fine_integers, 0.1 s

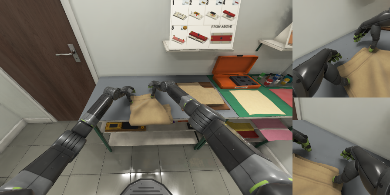R 740 -36 28, 15 36 -92, 97 13 21, 79, tips 15 -1 124, 21 93 125, 4 93 125, -13 93 122, -28 95 107. L 679 103 28, 16 -35 -92, -97 10 -21, 78, tips 15 0 124, 21 -93 126, 3 -94 125, -13 -94 122, -27 -94 108. Base. Head 0 41. Camera 105 0 585, 71 0 -70, 0 -100 0
74028,-3635,2805,-19119,-22633,-5779,7890,1527,-96,12444,2092,9295,12538,370,9293,12523,-1277,9335,12209,-2770,9470,10717,67861,10264,2827,19584,-22442,5750,7821,1529,-27,12434,2125,-9340,12558,348,-9357,12515,-1282,-9400,12206,-2735,-9375,10752,0,0,0,-13,7207

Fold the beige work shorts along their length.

74382,-3593,2556,-19126,-22695,-5863,6390,1234,658,12503,2088,9316,12535,375,9314,12524,-1273,9356,12208,-2740,9469,10665,67883,10247,2783,19588,-22443,5755,7909,1550,42,12430,2120,-9361,12555,353,-9378,12515,-1278,-9421,12204,-2761,-9526,10686,10,1,0,5,7213
